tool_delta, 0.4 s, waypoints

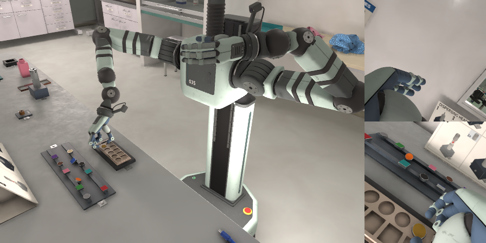R -300 649 892, 23 94 -26, -74 0 -67, 20, tips 13 17 90, 14 61 91, 5 37 58, -8 34 52. L 25 191 668, -93 4 36, 36 2 93, 81, tips 13 10 103, 18 -89 104, 3 -89 105, -11 -90 102. Base. Camera 670, 0 52 86, 100 0 0

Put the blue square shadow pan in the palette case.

R505509485504499486499t500501500i500501500m500499504r500499503 L500501500500500500500 B500500500
